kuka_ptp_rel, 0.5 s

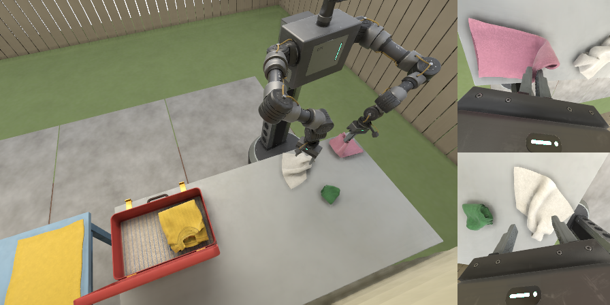R joints 101 40 -123 118 -63 -5 53, 446 -289 152, 0 0 -100, -93 -37 0, 70. L joints 82 18 -108 104 -54 -7 -18, 439 40 97, -6 -31 -95, -18 -93 31, 9. Torso joints 801. Base. Camera 855 -908 1146, -52 24 -82, 46 89 -3

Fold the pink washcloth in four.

L: PTP_REL {A1 -2.34, A2 8.74, A3 -0.63, A4 -0.20, A5 6.51, A6 3.63, A7 -9.81}
L: GRIP(4.5)
